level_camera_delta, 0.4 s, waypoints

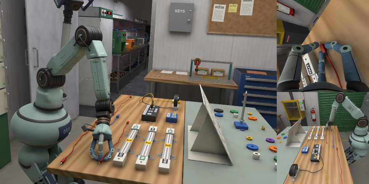R -133 545 964, 4 67 -74, -3 74 67, 22, tips 0 -21 147, 15 6 145, -19 5 146. Base. Camera 561, 1 25 97, 100 -5 0

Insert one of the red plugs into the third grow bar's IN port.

R487503506500535501509t500500500i506509504m500508502 B500500500
